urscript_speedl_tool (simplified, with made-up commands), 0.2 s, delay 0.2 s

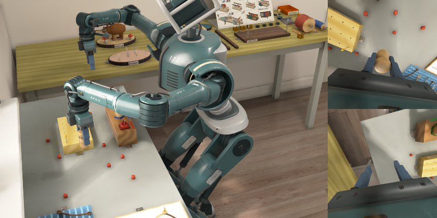R -353 795 1681, 1 100 -1, 33 -1 -94, 64. L -302 836 1156, 0 100 0, 53 0 -85, 35. Base. Camera 970, -1 53 85, 100 2 0

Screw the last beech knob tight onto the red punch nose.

right: speedl(in_tool([0.000, 0.000, 0.000, 0.00, 0.00, 0.00]), a=5)
right: rq_move(108)
left: speedl(in_tool([0.182, -0.041, 0.000, 0.00, 0.02, -0.71]), a=5)
left: rq_move(196)
set_base([0.000, 0.000, 0.00])
